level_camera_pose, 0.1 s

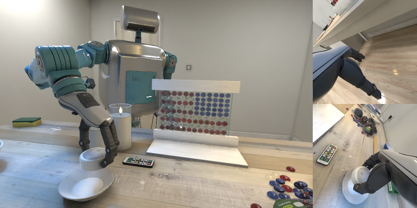R -128 170 321, -4 100 3, 87 5 -49, 54, tips 15 12 124, 22 80 126, 4 81 125. L 121 355 835, 0 100 0, -57 0 82, 96, tips 15 12 123, 21 -106 124, 4 -106 125. Camera 1007, 0 17 99, 100 -2 0
R468542330496600503587505451054t500500500i500500500m500500500 L530589459500600500443500582096t500500500i500500500m500500500

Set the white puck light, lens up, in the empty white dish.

R465544327496600502586504450039t501516498i499490499m500494499
